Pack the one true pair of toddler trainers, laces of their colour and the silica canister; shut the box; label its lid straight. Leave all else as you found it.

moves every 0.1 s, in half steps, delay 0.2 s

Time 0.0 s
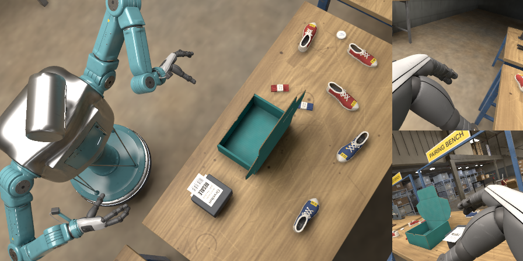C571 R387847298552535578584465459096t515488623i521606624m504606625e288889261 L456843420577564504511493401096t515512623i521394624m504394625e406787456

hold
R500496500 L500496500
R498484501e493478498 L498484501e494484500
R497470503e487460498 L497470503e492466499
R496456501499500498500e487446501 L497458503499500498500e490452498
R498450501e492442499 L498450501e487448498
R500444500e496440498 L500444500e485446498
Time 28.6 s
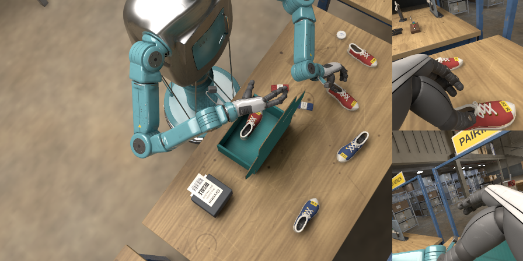C571 R522810382554535577584466457096t515488623i521606624m504606625e416844349 L596882413543584467439500421041t515481625i521425625m504426625e557835480

Lt500505500i500494501m500494501
Lt500510500i500489501m500489501
Li500491500
hold
Lt500503500
Li500499500
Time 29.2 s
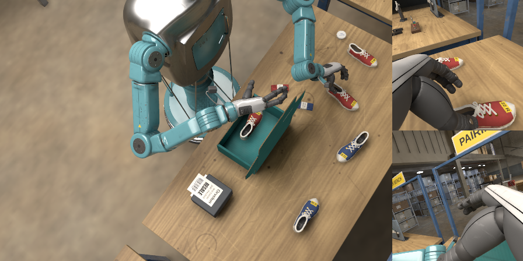C571 R522810382554535577584466457096t515488623i521606624m504606625e416844349 L596882413543584467439500421059t515490625i521416626m504416626e557835480

L503512497
L508536493
L511550491
L510552494
L508544493
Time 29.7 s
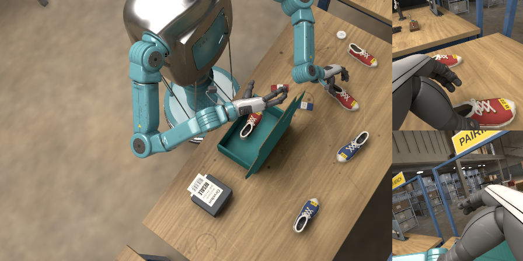C571 R522810382554535577584466457096t515488623i521606624m504606625e416844349 L598888412543584467439500421062t515492625i521415626m504415626e555837478

L506536495
L505526496
hold
hold
hold
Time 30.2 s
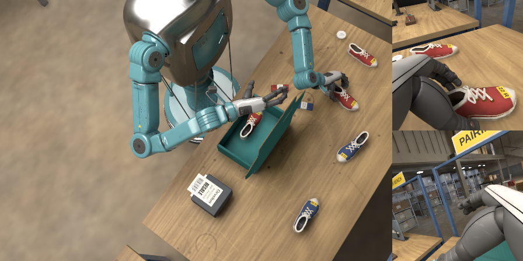C571 R522810382554535577584466457096t515488623i521606624m504606625e416844349 L599896411543584467439500421062t515492625i521415626m504415626e552840475

Lt500496500i500504500m500505500
hold
Lt500496500i500504500m500505500
Lt500496500i500505500m500506500
Lt500496500i500505500m500506500
Li500505500m500506500
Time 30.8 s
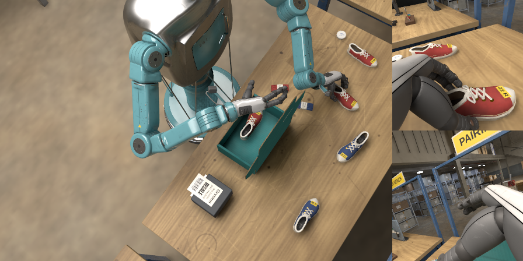C571 R522810382554535577584466457096t515488623i521606624m504606625e416844349 L599896411543584467439500421054t515488625i521419626m504420626e552840475

Lt500496500i500506500m500506500
Lt500496500i500506500m500506500
Lt500496500i500506500m500506500
Lt500495500i500506500m500506500
Lt500495500i500506500m500501500
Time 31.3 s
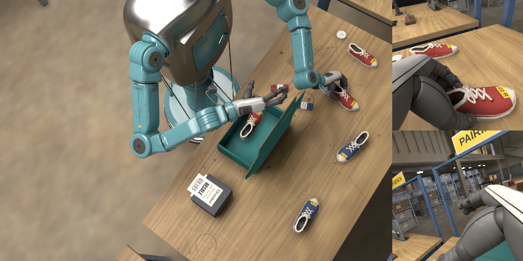C571 R522810382554535577584466457096t515488623i521606624m504606625e416844349 L599896411543584467439500421039t515482625i521428626m504429626e552840475

Lt500500499i500506500m500500499
Li500506500
Lt500493499i500504499m500504499
Lt501481497i500508497m501507498
Lt502472493i499513495m501509497
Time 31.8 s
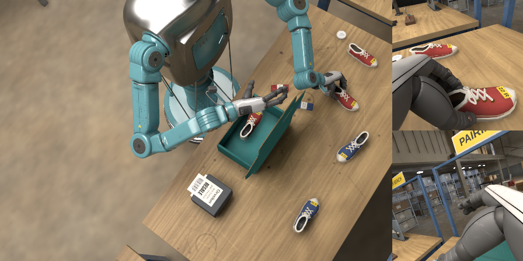C571 R522810382554535577584466457096t515488623i521606624m504606625e416844349 L599896411543584467439500421034t515483624i521435626m504431625e552840475

Lt503471492i499516494m501510496
Lm500511496
L500486500
L498462501t502476493e518480511
L498434510499506498500i499516495e533472532
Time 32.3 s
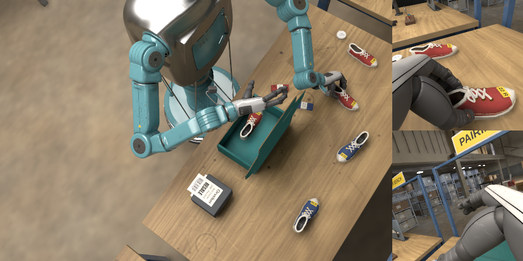C571 R522810382554535577584466457096t515488623i521606624m504606625e416844349 L599896411543584467439500421026t515476624i521437625m504434625e552840476

L494416527500516500500e544468560
L486410542500526500500e550466581
L475410551500532500500
L461422558500534500500
L443438566500536500500
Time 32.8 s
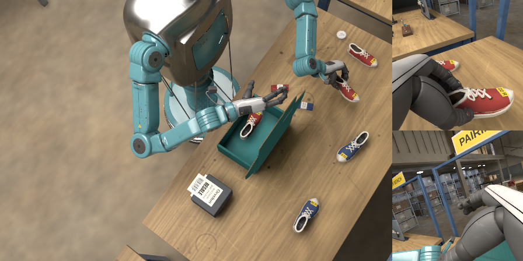C571 R522810382554535577584466457096t515488623i521606624m504606625e416844349 L597877417538584461428500430022t515475624i520439625m504436624e563832492

L427456569501536502500e515478596
L418472567501534502500e507480590
L414482554501536502500e501486574
L411488535500538500500e498494555
L413494507500538500500e498500523
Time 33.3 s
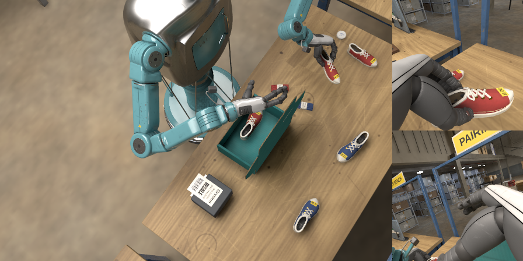C571 R522810382554535577584466457096t515488623i521606624m504606625e416844349 L579864433524584451410500456022t515474624i520439625m504436624e567827516

L418502473501538502500e499506487
L427508441501538502500e500512457
L436512418500536503500e498516438
L444514408498534501500e495516427
L445514407500532500500e494512426
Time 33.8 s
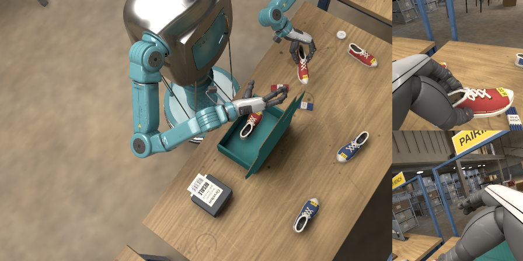C571 R522810382554535577584466457096t515488623i521606624m504606625e416844349 L557863428506584446401500489022t515474624i520439625m504436624e566829511

L445512407500532500500e491508426
L444512406500532500500e488506428
L444514406498534501500e482506431
L447514406498534501500e480504432
L448514407500532500500e479502433
